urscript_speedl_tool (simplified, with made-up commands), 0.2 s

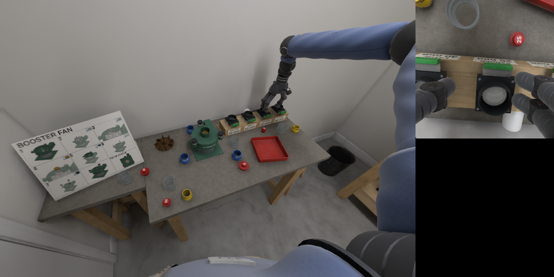R 411 588 835, -1 100 1, -93 0 -36, 73, tips 0 -48 176, 15 47 178, -15 47 178. Base. Camera 1536, 0 73 69, 100 0 0

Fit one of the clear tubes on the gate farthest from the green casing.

speedl(in_tool([0.195, -0.094, 0.015, 0.01, -0.02, 0.04]), a=5)
rq_move(132)
set_thumb([0.000, 0.000, 0.000])
set_index([0.000, 0.000, 0.000])
set_middle([0.000, 0.000, 0.000])
set_base([0.000, 0.000, 0.00])
